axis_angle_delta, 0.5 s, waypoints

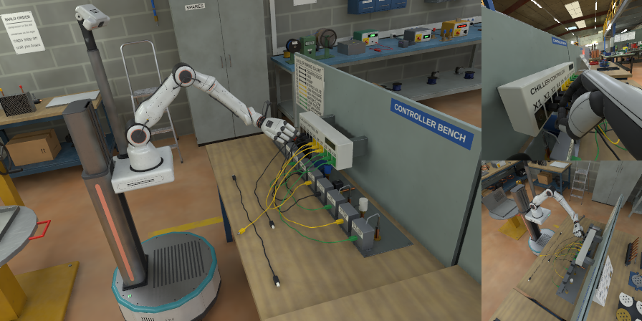R 841 -115 193, 77 -23 -60, 0 -93 36, 0, tips 23 54 154, 26 76 156, 9 62 101, -14 57 89, -30 56 81. Base. Camera 285 -1568 912, 14 87 -47, 97 -22 -11

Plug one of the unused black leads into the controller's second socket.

position: 0.8 0.0 0.1; rotation: -0.09 0.21 0.97 0.2; gripper: 0.0; thumb: 0.3 1.0 -0.3; index: 0.2 -1.0 -0.4; middle: 0.0 0.0 -0.3; ring: -0.1 0.1 -0.2; little: 0.1 0.1 -0.3
base: 0.0 0.0 0.0
